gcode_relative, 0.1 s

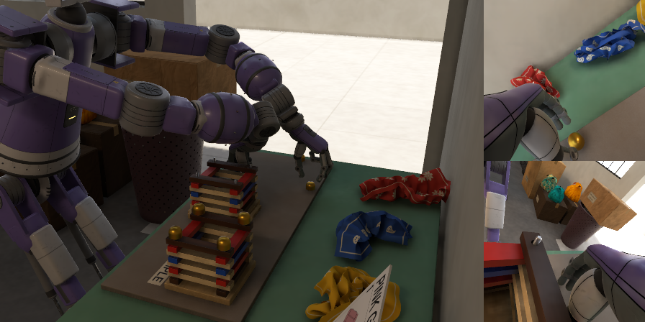R 462 135 57, 0 0 -100, -71 70 0, 35, tips 15 22 124, 24 72 125, 7 72 125, -10 40 66. L 633 230 57, 0 0 -100, -100 0 0, 35, tips 15 -22 124, 23 -72 126, 6 -72 125, -10 -40 66. Base. Camera 922 -1007 634, -34 85 -39, 93 37 1

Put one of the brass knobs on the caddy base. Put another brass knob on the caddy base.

T1 G91 G1 X0.0 Y0.0 Z0.0 A0.0 B0.0 C0.0 S35.2
T2 G91 G1 X0.0 Y0.0 Z0.0 A0.0 B0.0 C0.0 S34.5
